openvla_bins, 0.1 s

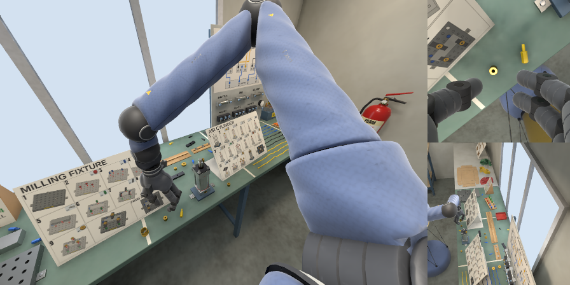R -198 239 569, 0 83 56, 99 10 -14, 40, tips 0 -32 176, 15 31 178, -15 29 178. Base. Camera 634, 0 -83 -56

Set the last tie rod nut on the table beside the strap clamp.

135 112 124 128 128 128 69 128 128 128 128 128 128 128 128 128 128 128 128
